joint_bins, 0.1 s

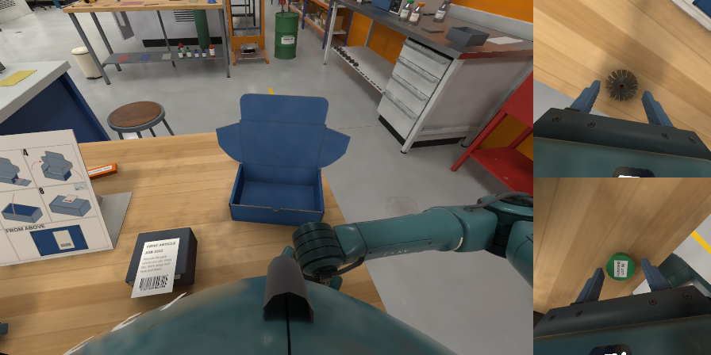R joints 63 27 -97 129 -121 91 -47, 249 -58 28, 0 -1 -100, -49 -87 1, 66. L joints 67 132 -116 121 -109 33 -152, 119 555 32, 21 13 -97, 51 -86 0, 74. Torso joints 423. Base. Head 4 47. Camera 109 6 531, 68 5 -73, 7 -100 0

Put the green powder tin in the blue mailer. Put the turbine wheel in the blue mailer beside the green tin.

128 129 127 128 127 127 128 152 128 127 127 128 127 127 129 172 128 128 128 128 128 128
